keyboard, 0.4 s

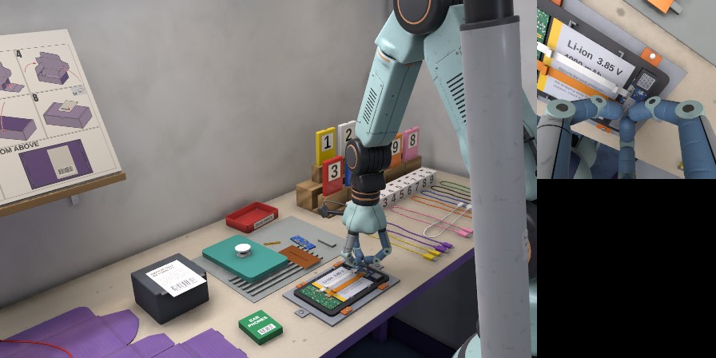R 178 590 950, -4 100 -3, 75 5 66, 8, tips 0 -13 132, 9 6 131, -9 6 131. Base. Camera 1426, -2 37 93, 100 5 0

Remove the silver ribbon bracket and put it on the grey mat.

> a1 r14 w2 q1 x2 thumb 0 -1 1 index 0 0 1
